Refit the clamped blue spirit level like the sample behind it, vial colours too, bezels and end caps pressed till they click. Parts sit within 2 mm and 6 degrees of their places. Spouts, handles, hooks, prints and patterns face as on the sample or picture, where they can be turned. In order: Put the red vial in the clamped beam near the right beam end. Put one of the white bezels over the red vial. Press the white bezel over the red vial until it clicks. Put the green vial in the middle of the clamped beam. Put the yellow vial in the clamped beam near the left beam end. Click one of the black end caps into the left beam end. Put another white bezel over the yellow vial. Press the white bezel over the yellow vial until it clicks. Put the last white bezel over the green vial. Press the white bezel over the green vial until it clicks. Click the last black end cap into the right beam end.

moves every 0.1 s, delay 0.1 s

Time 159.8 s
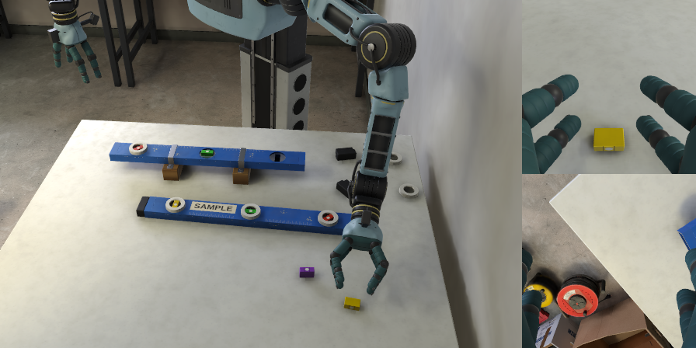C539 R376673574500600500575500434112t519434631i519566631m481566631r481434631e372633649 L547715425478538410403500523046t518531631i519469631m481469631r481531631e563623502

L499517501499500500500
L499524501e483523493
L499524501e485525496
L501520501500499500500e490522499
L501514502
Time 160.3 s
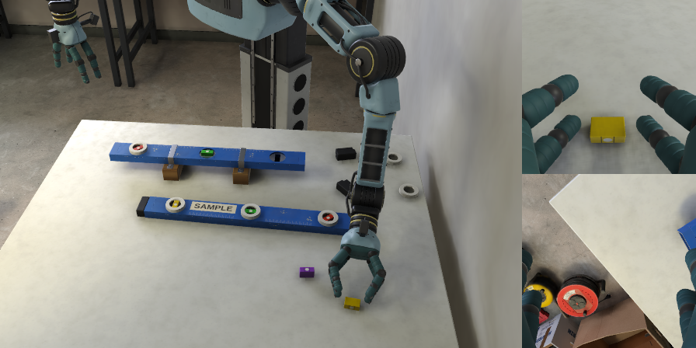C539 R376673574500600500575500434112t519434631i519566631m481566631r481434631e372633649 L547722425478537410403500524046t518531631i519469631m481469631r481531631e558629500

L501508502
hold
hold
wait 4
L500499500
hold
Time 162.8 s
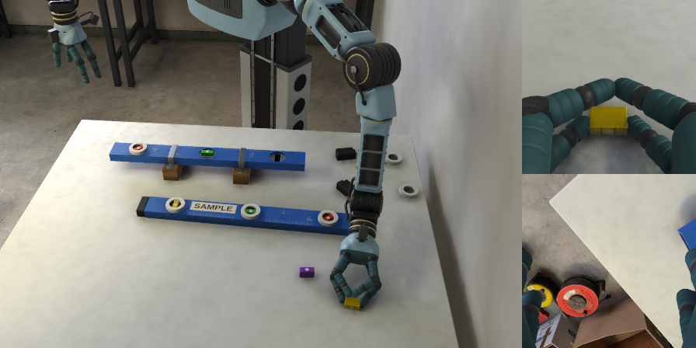C539 R376673574500600500575500434112t519434631i519566631m481566631r481434631e372633649 L547726425479537410403500523002t518513628i519494626m481478631r481522631e557633500

Lm500505500r500496500e511504510
Lm500506500r500494499e511505510
L501499501i500499500m500506499e511505511
Lm500507499r500493498e510505510
Lm500507498r500492498e509505510
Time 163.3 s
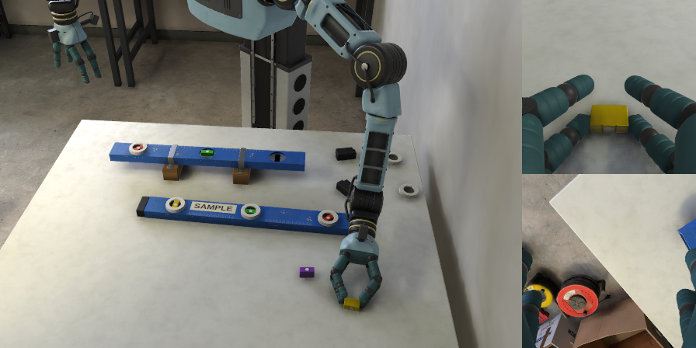C539 R376673574500600500575500434112t519434631i519566631m481566631r481434631e372633649 L547726425479538410403500523022t518519631i519481631m481478632r481523632e561634504

Lm500508498e509506511
Lr500491498e509507511
Lm500509497r500491497e509508512
Lr500490497e509509513
Lr500490497e510510516
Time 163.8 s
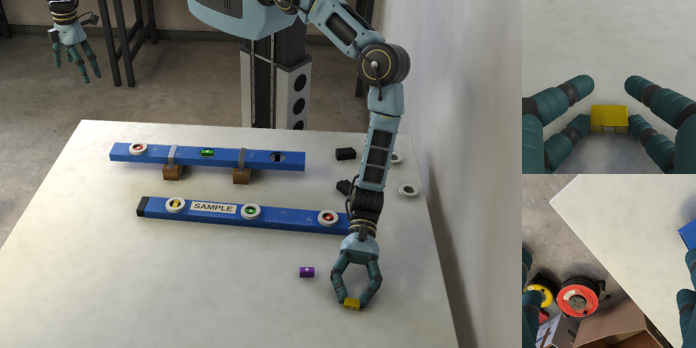C539 R376673574500600500575500434112t519434631i519566631m481566631r481434631e372633649 L547726425479538410403500523022t518519631i519481631m481478632r481522632e565636508

Lm500510497r500489497e510512518
Lm500511496r500489496e510514521
Lr500488496e509515522
L502496501501500500500m500512496
L502493502502500500500m500512496r500488496
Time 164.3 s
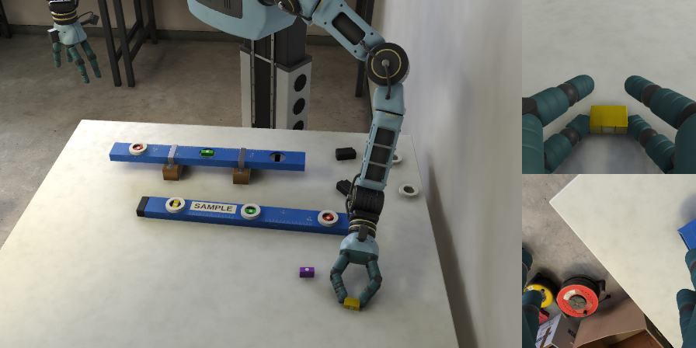C539 R376673574500600500575500434112t519434631i519566631m481566631r481434631e372633649 L547726425479538410403500523022t518519631i519481631m481478632r481522632e569641516

L501492502504500499500m500513496r500487496
L500492503507500499500
L502492507515500497500m500514495
L504492511524500494500r500486496
L503495516534501492500m500515495r500486495
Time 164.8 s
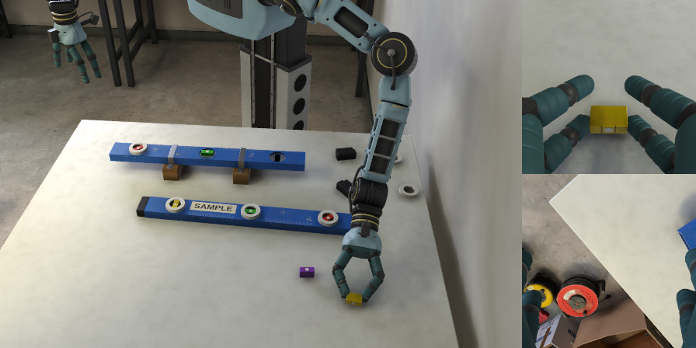C539 R376673574500600500575500434112t519434631i519566631m481566631r481434631e372633649 L549723427480548415403500523022t518519631i519481631m481478632r481522632e571635515

L500498519541501491500r500485495
L502499521546500489500m500515495
L507498521548498487500m500516495r500484495
L510497520543498488500
L507498519538500490500
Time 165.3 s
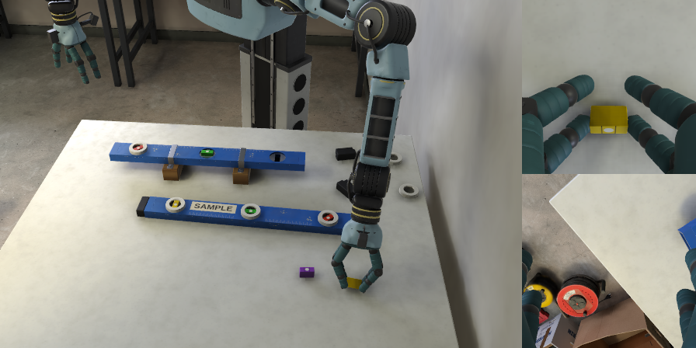C539 R375674574500600500575500434112t519434631i519566631m481566631r481434631e372633649 L549724435489590457403499524022t518519631i519481631m481478631r481521632e560610499

L508498516533500492500m500517494r500483494
L513499516531499491500e516577528
L513502517531498491500m500518494r500482494
L506507518527498493500
L498509514522500495500m500519494
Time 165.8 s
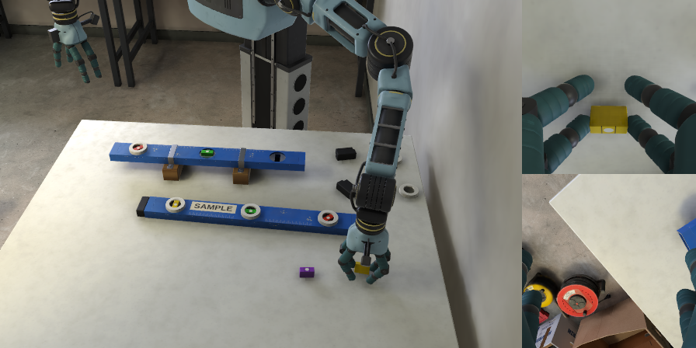C539 R376673574500600500575500434112t519434631i519566631m481566631r481434631e372633649 L554725442500600502403500523022t518519631i519481631m481478631r481521632e567630507

L496507509514501496500r500481493
L497505505m500520493
L498503503r500480493
hold
Lm500521493
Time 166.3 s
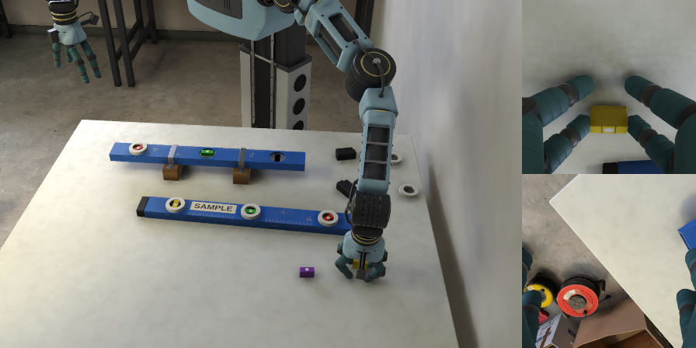C539 R376673574500600500575500434112t519434631i519566631m481566631r481434631e372633649 L554728445505598519403500523022t518519631i519481631m481479631r481521632e558641504

Lr500479493
Lm500521492r500479492
Lm500522492r500478492
Lt500509500i500490500m500512494r500488494
Lt500512500i500488500m500508495r500492495
Lm500506495r500494495
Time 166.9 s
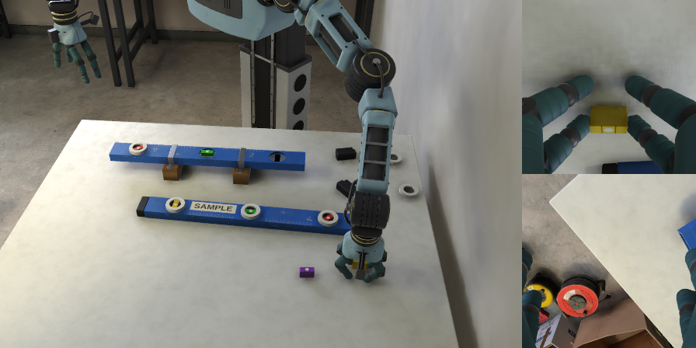C539 R376673574500600500575500434112t519434631i519566631m481566631r481434631e372633649 L553728445505598518403500523025t518521631i519480631m481479631r481521631e557641504

Lt500506500m500505497r500495497
Lt500502500m500503498r500496498
Lm500502499r500498499
Lm500500499r500500499
Lm500499500r500501500
Lm500498501r500502501
L500499501m500497501r500504501
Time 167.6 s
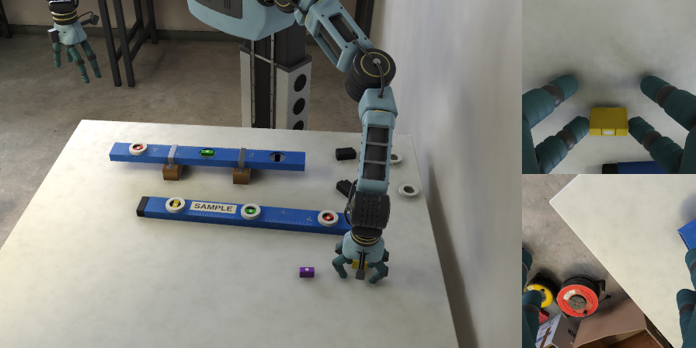C539 R376673574500600500575500434112t519434631i519566631m481566631r481434631e372633649 L553728445505598518403500523046t518531631i519469631m481477629r481523629e557641504

Lm500495502r500505502
Lm500494502r500506502
Lm500495501r500505501
hold
hold
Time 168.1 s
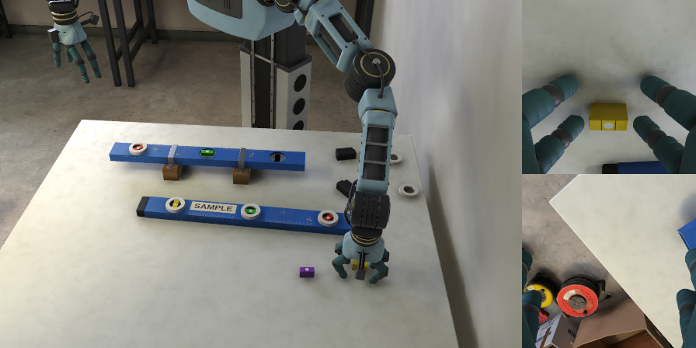C539 R376673574500600500575500434112t519434631i519566631m481566631r481434631e372633649 L553728445505598518403500523046t518531631i519469631m481471631r481529631e557641504

L500491501500499500500
L501481501499498500500
L501478502497488501500
L502480503494476501500
L502485503491466501500
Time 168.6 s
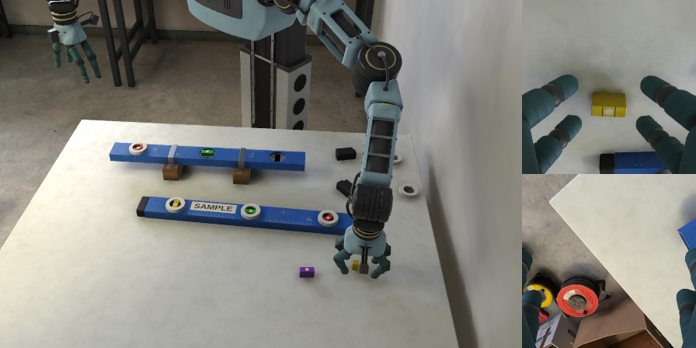C539 R376673574500600500575500434112t519434631i519566631m481566631r481434631e372633649 L554723445503599517401500516046t518531631i519469631m481469631r481531631e560637505

L502488503490461500500e520465505
L501490504490458499500e519472510
L501492505490457497500e518486515
L503492506490456496500e519502522
L506492505490456494500e518515528
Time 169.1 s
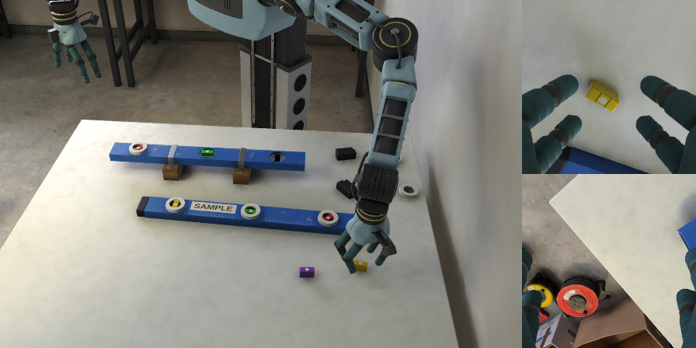C539 R376673574500600500575500434112t519434631i519566631m481566631r481434631e372633649 L554719446499600503408501460046t518531631i519469631m481469631r481531631e569626508

L507492505490455493500e514517524
L507493504491455492500e508512516
L507494504493457491500
L506495504494460491500
L505496505496467492500
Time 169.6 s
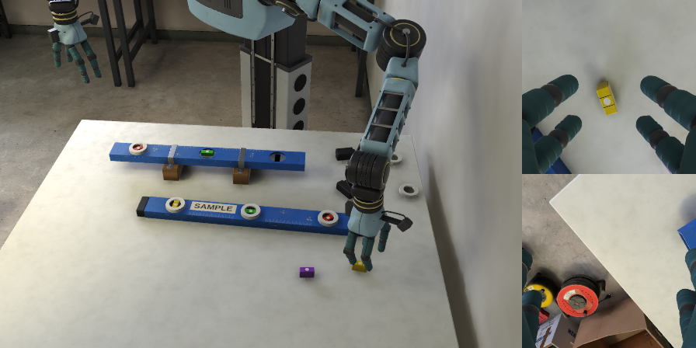C539 R376673574500600500575500434112t519434631i519566631m481566631r481434631e372633649 L557716447512599494449500414046t518531631i519469631m481469631r481531631e574631516

L505497504497475494500
L504498504498484496500
hold
L501499502500497499500
hold
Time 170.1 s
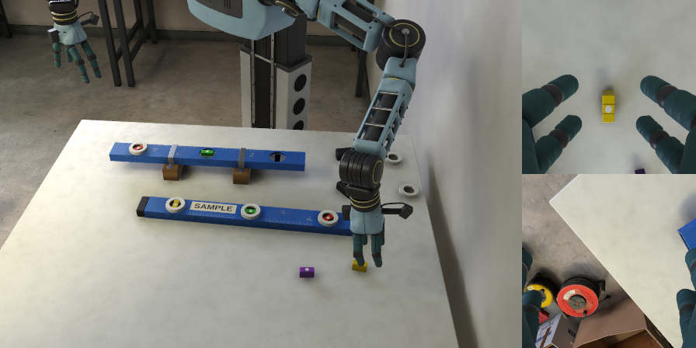C539 R376673574500600500575500434112t519434631i519566631m481566631r481434631e372633649 L559716448520598495476500403046t518531631i519469631m481469631r481531631e574630516

hold
L500504501t500497500i500502500m500502500r500498500
L500509501t500495500i500505500m500505500r500495500
L500513501t500494500
L500514501t500494500i500505500m500505500r500495500
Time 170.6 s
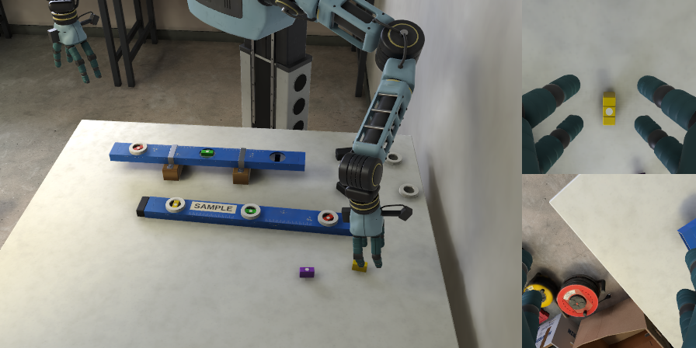C539 R376673574500600500575500434112t519434631i519566631m481566631r481434631e372633649 L559718448521598495476500403040t518528631i519471631m481472631r481529631e573630515

L500514501t500494500i500505500m500505500r500495500
L500513501i500505500m500505500r500495500
L500512501t500496499i500506499m500505499r500495499
L500510501t500490497i500515496m500515496r500485496
L500508501t500501500i500501500m500501500r500499500
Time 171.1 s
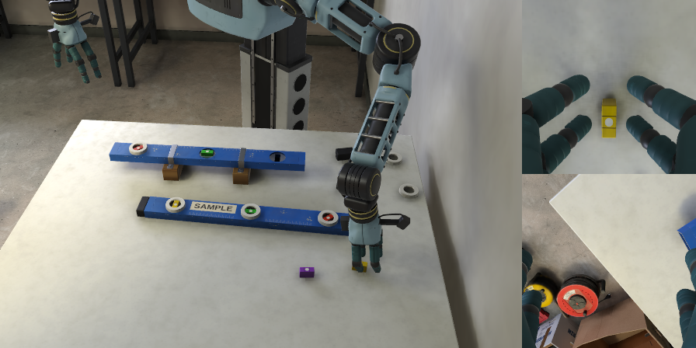C539 R376673574500600500575500434112t519434631i519566631m481566631r481434631e372633649 L559724448521598495476500403025t518520631i519479631m481479631r481522631e571631513

L499506501t500503501
L500504501
hold
hold
hold
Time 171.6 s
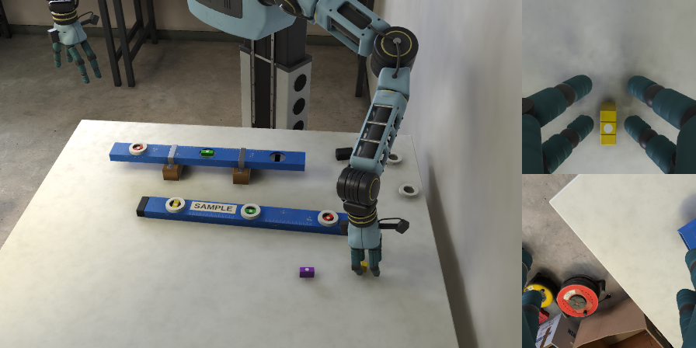C539 R376673574500600500575500434112t519434631i519566631m481566631r481434631e372633649 L559726448521598495476500403026t518522631i519479631m481479631r481521631e570632512

L500499502t500494499i500505500m500504500r500496500
hold
Lt500494500m500504500r500496500
Lt500496500i500505500m500504500r500496500
Lt500496500i500505500m500504500r500496500
Lt500495500i500505500m500504500r500496500
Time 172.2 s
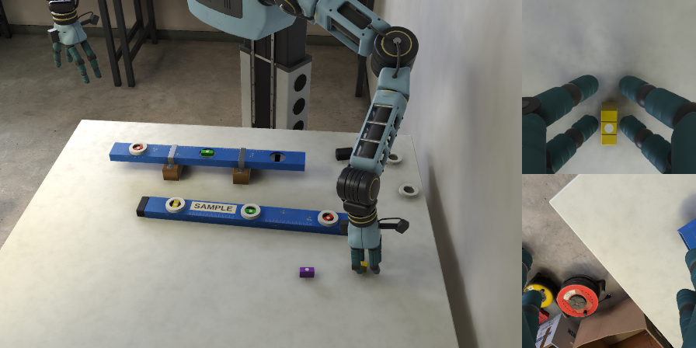C539 R376673574500600500575500434112t519434631i519566631m481566631r481434631e372633649 L559726448521598495476500403013t518514631i519485631m481484631r481516631e570632512

Lt500496500i500505500m500504500r500496500
Lt500496500i500505500m500504500r500496500
Lt500495500i500505500m500499500r500501500
Li500505500m500499500r500501500
Lt500496500i500505500
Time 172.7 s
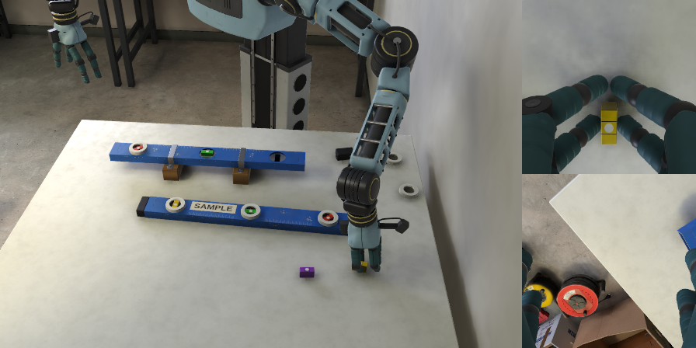C539 R376673574500600500575500434112t519434631i519566631m481566631r481434631e372633649 L559726448521598495476500403000t518508631i519492631m481486631r481514631e570632512

Lt500498499i500504498m500507498r500493498
L500497501t500493496i500512494m500515495r500485495
L500489501t500497498i500505497m500508498r500492498
L499478502i500504498
L492464506e512493512
L484453511e514506521
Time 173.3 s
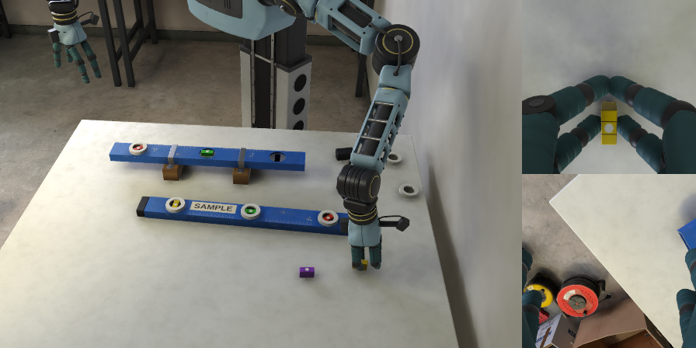C539 R376673574500600500575500434112t519434631i519566631m481566631r481434631e372633649 L559723448521598495476500403000t518506630i519494631m481487631r481513631e571631513

L479449514e513513525
L477450516t500498499i500504498e509512520
L479460515e505510514
L483472512e501511509
L489484508
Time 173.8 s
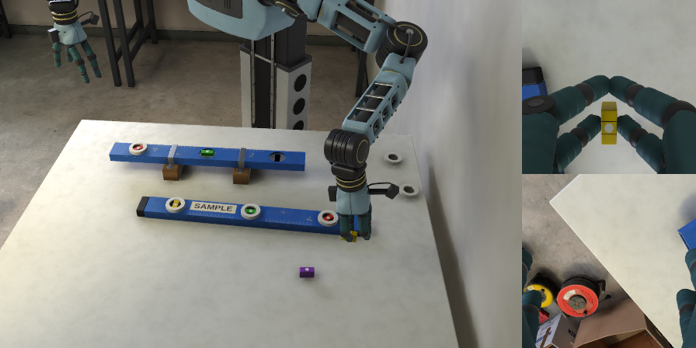C539 R376673574500600500575500434112t519434631i519566631m481566631r481434631e372633649 L551705453520598494476499403000t518507630i519494631m481487631r481513631e576634521

hold
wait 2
Li500503499
hold
Lt500498499
Li500503498 B500499501
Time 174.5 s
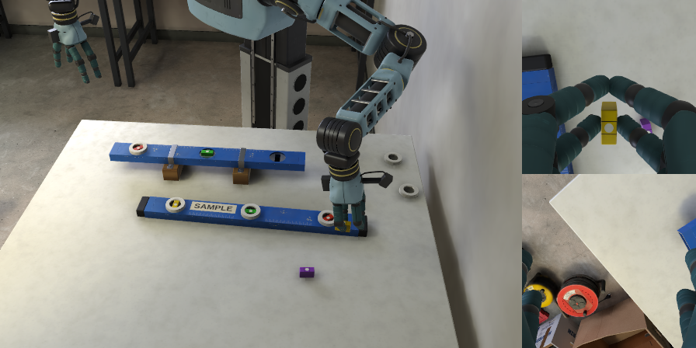C539 R376673574500600500575500434112t519434631i519566631m481566631r481434631e372633649 L548701455521598495476500403000t518507630i519493631m481487631r481513631e576636522

B498493509
B494481525
B490468542
B488458554
B486451562
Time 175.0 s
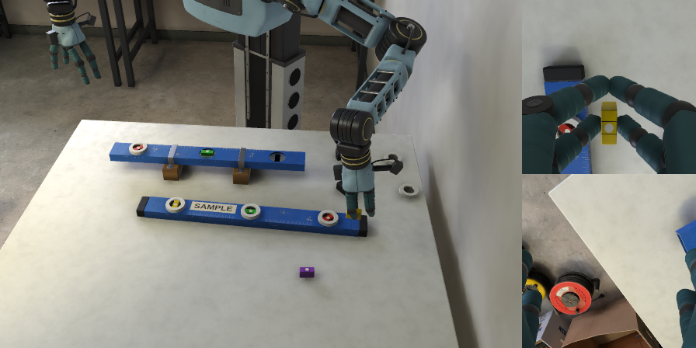C539 R375673572500600500581500441112t519434631i519566631m481566631r481434631e365633648 L557702469521598497485500401000t518506630i519493630m481487631r481513631e578636536

B486449565
B487451563
B488458556
B490467544
R502499500 B494479527
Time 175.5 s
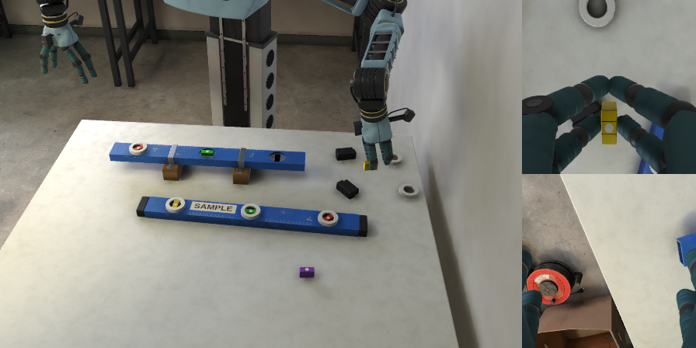C539 R371674570500600500592500462112t519434631i519566631m481566631r481434631e345633640 L572701511521598502508500400000t518506630i519493630m481487631r481513631e578636580

B498492510
hold
hold
hold
hold
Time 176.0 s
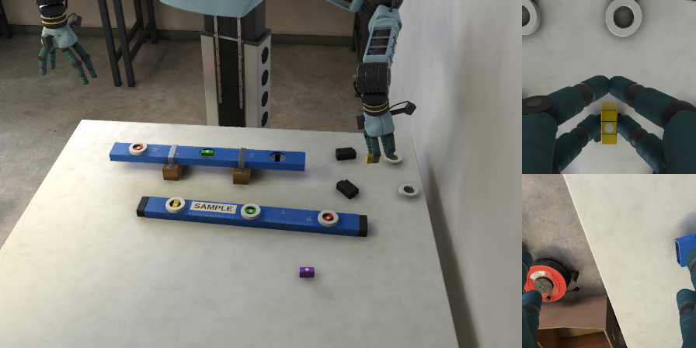C539 R371673568500600500593500464112t519434631i519566631m481566631r481434631e341633638 L574702516521598503511500401000t518506630i519493630m481487631r481513631e576636589

hold
hold
hold
L499500501500501500500
L491500503500505500500
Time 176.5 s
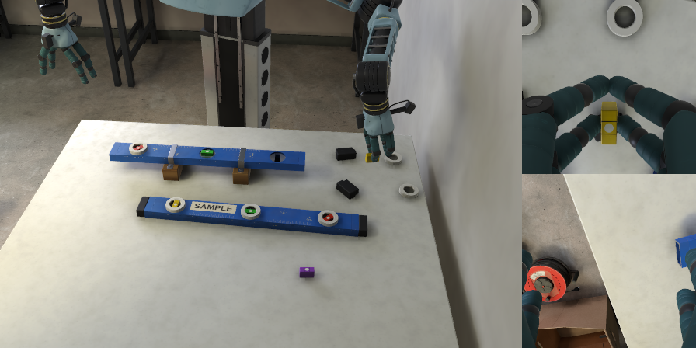C539 R371673569500600500593500464112t519434631i519566631m481566631r481434631e341633638 L573701516521598502511500401000t518506630i519493630m481487631r481513631e576636589

L481500505500511501500
L468501508500521502500
L459502509500529503500
L453503510500536503500e498507508
L451503511501540504500e498507506
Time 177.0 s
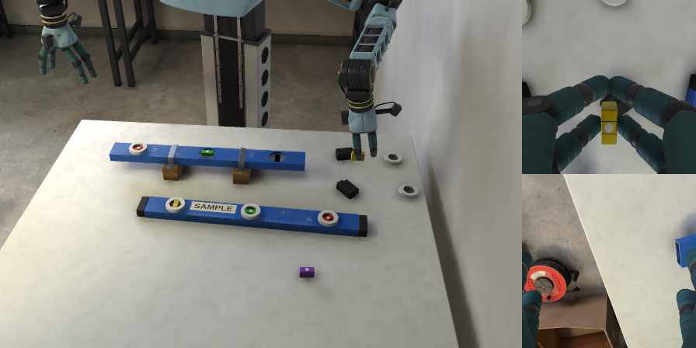C539 R371673569500600500593500464112t519434631i519566631m481566631r481434631e341633638 L563702518519598498486500401000t518506630i519493630m481487631r481513631e577636591

L452503511501542504500
L453503511502543504500
L454503510502543503500
L454503509503544503500
L454503509503544503500
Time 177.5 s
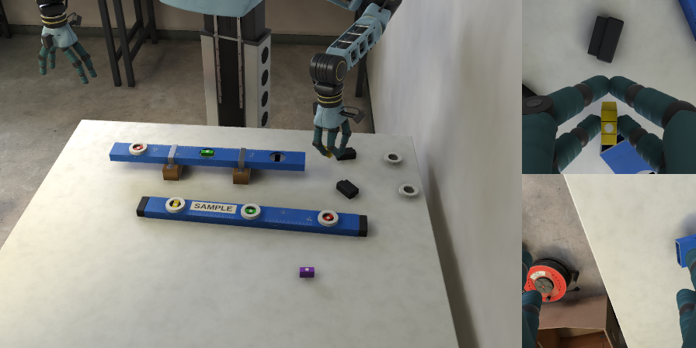C539 R371673569500600500593500464112t519434631i519566631m481566631r481434631e341633638 L543703522512599490432501426000t518506630i519493630m481487631r481513631e577636592

L453504510503544503500
L452504510503543502500
L450505510503542502500
L451505510504539502500e489453442
L455507509503535501500e476432428
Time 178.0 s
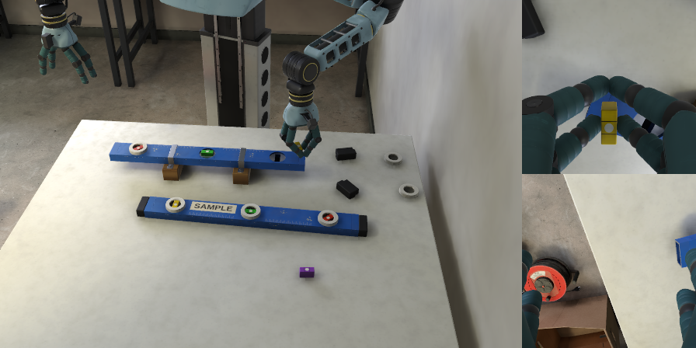C539 R371673569500600500593500464112t519434631i519566631m481566631r481434631e341633638 L523706526503600491402501479000t518506630i519493630m481487631r481513631e576630581

L464509508503525500500e466430429
L473510507502516501500e463447444
L483507505e475471468
hold
L498501501500501501500
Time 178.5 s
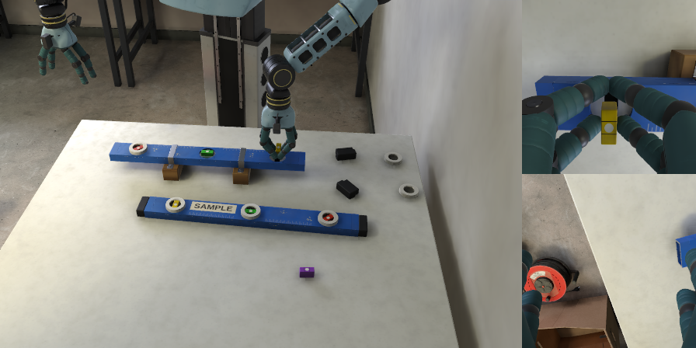C539 R370674569500600500593500464112t519434631i519566631m481566631r481434631e341633638 L510709528500600493400501509000t518506630i519493630m481487631r481513631e565607557

L500500501
hold
hold
L500502500
L501506500
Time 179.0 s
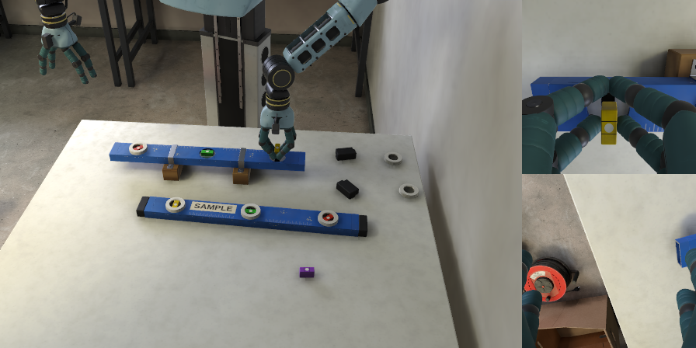C539 R371673569500600500593500464112t519434631i519566631m481566631r481434631e341633638 L509709528500600493400501509000t518506630i519493630m481487631r481513631e564606555

L501508500
L501508500
L500506500
L500504500e493494493
L501503500e491493492
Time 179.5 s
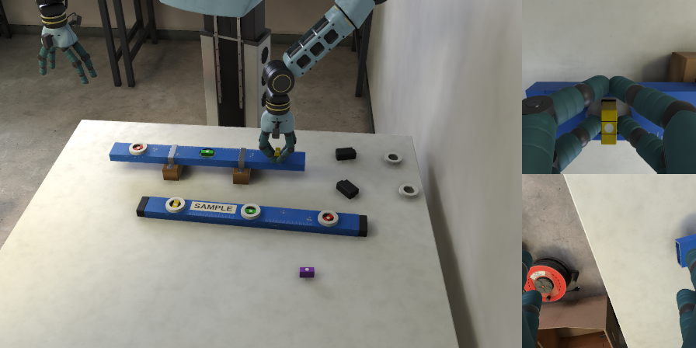C539 R371673569500600500593500464112t519434631i519566631m481566631r481434631e341633638 L510712528500600493400501509000t518506630i519493630m481487631r481513631e562606553

L500502500499500500500e492493493
L501501501496500500500e499497499
L501501503492500501500e504502504
L501500504489500501500
L500499505489500501500
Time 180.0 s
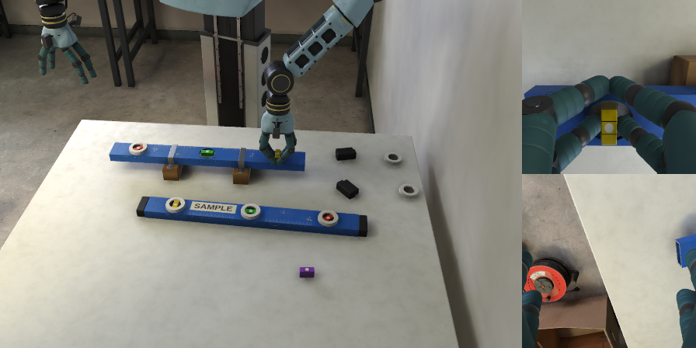C539 R371673569500600500593500464112t519434631i519566631m481566631r481434631e341633638 L510713528500599488400501509000t518506630i519493630m481487631r481513631e561604552

L500499504492500501500
hold
hold
hold
hold
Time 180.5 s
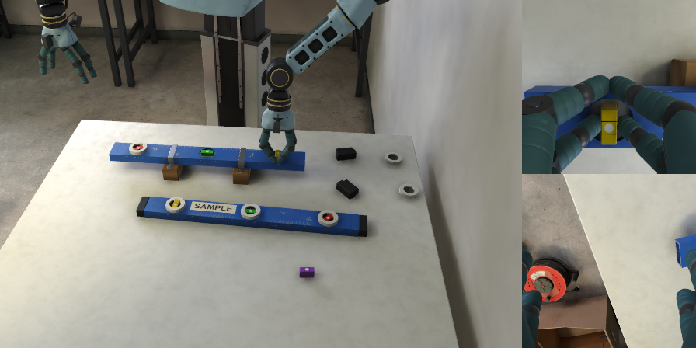C539 R371673569500600500593500464112t519434631i519566631m481566631r481434631e341633638 L510713529498598479400500509000t518506630i519493630m481487631r481513631e564607555

L500499501
Lt500502500i500500499m500504499r500496499
Lt500508500i500493500m500499499r500501499
Lt500511501i500489501m500495500r500504500
Lr500505500
Lm500496500r500504500
Lr500502500
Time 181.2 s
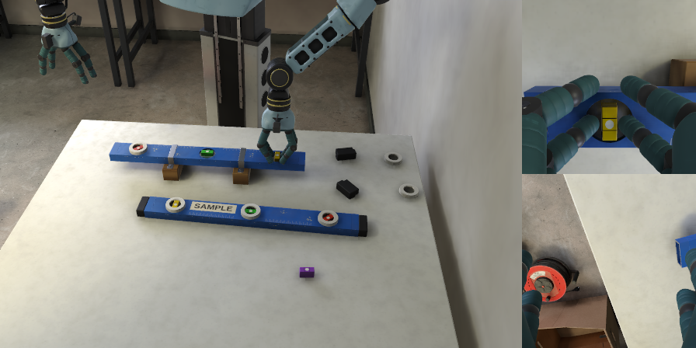C539 R371673569500600500593500464112t519434631i519566631m481566631r481434631e341633638 L510713529498598480400500509016t518517631i519484631m481483631r481517631e564607555

hold
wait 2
L503489501500499500500t500512500i500488500m500489500r500511500
L507480503t500524500i500476500m500477500r500523500
L517482507501498500500t500523500i500477500m500477500r500523500e514486520
L528490513502496500500e502467510
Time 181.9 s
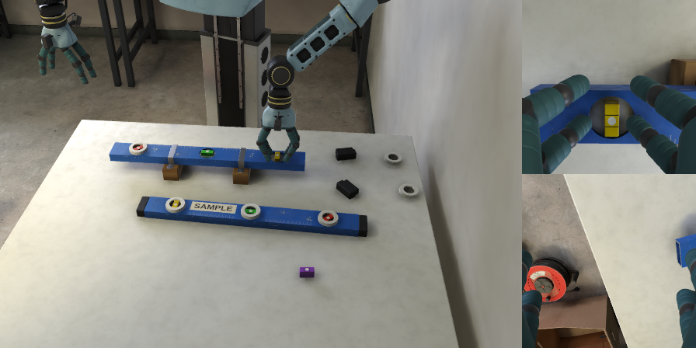C539 R371673569500600500593500464112t519434631i519566631m481566631r481434631e341633638 L511711529499598480400501508038t518528632i519473632m481474632r481526632e567607558

L541497516503495499500
L554502519505492499500
L565506523506490499500
L573510526507488500500
L574512527507488500500
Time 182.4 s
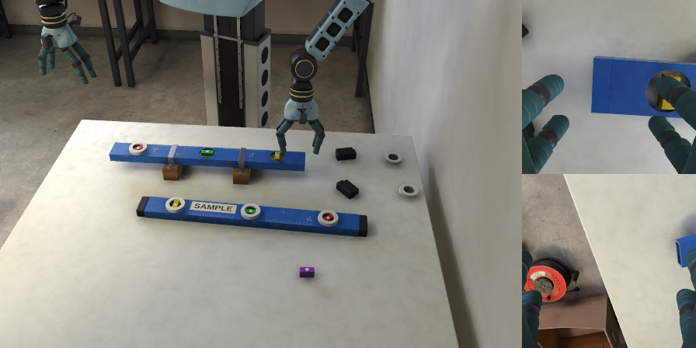C539 R370673569500600500593500464112t519434631i519566631m481566631r481434631e341633638 L527709535500599484400500501068t518543631i519458631m481458631r481542631e565591562

L571513526506489500500
L563514523505491500500
L549514519504493499500
L535514514
L520510509501498499500
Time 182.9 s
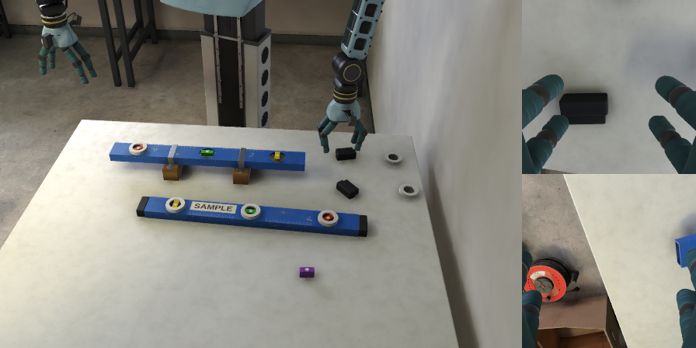C539 R371673569500600500593500464112t519434631i519566631m481566631r481434631e341633638 L555715544500600492401499486068t518543631i519458631m481458631r481542631e564586563

hold
hold
hold
hold
hold
hold
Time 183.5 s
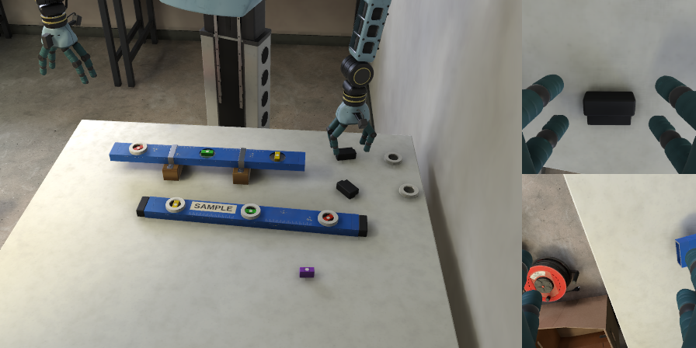C539 R371673569500600500593500464112t519434631i519566631m481566631r481434631e341633638 L560718546501600493401500484068t518543631i519458631m481458631r481542631e565588564

L499500500
hold
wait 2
L500508502
L500517502
L501523502
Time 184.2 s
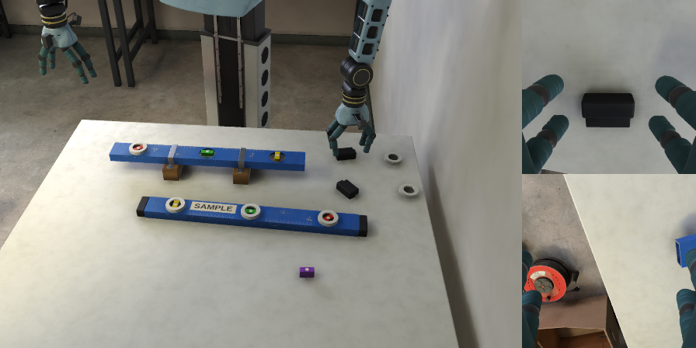C539 R371673569500600500593500464112t519434631i519566631m481566631r481434631e341633638 L560719546501600493401500485068t518543631i519458631m481458631r481542631e566589564

L501524501
L500520501e506521499
L500514501e503515498
L499507501e502508500
L499503501
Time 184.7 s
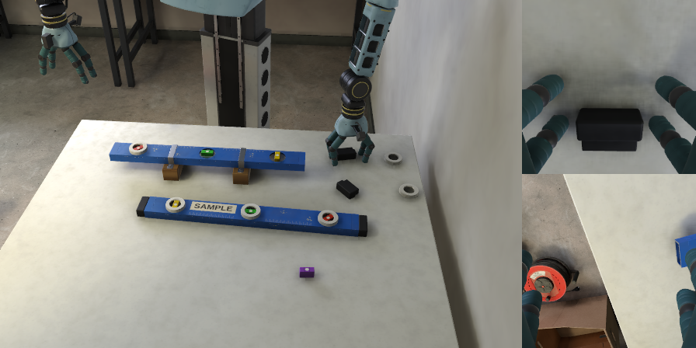C539 R371673569500600500593500464112t519434631i519566631m481566631r481434631e341633638 L560728546501600493401500485068t518543631i519458631m481458631r481542631e569598564

hold
hold
hold
Lt500489500i500512500m500511500r500489500
hold
Lt500489500i500512500m500512500r500489500
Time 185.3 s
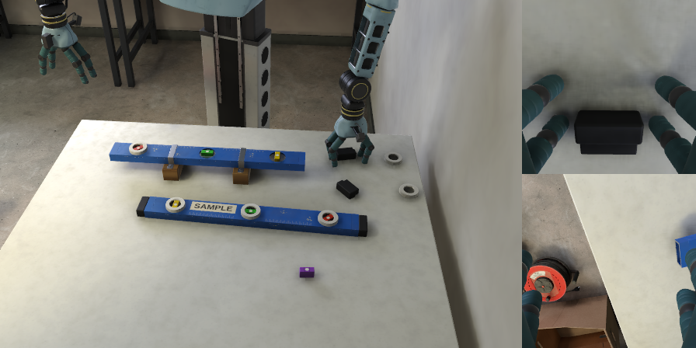C539 R371673569500600500593500464112t519434631i519566631m481566631r481434631e341633638 L560728546501600493401500484065t518541631i519459631m481459631r481541632e570599564

Lt500496499i500506499m500506499r500494499
Lt500488497i500519495m500520495r500480495
Lt500479493i500532487m500536487r500464487
Lt500475491i500537483m500543481r500457481
Lt500507502i500488503m500504500r500495500
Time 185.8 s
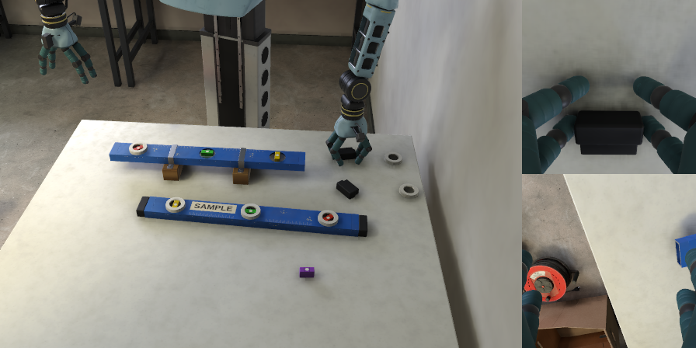C539 R371673569500600500593500464112t519434631i519566631m481566631r481434631e341633638 L560728546501600493401500484022t518521629i519483628m481468631r481533631e570599564

L500494501500499500500i500476509m500505500r500495500
L500484501m500506500r500494500
L498477498500491500500m500508500r500492500
L494475494500479500500m500509500r500491500
L490479490500467500500m500510499r500490499
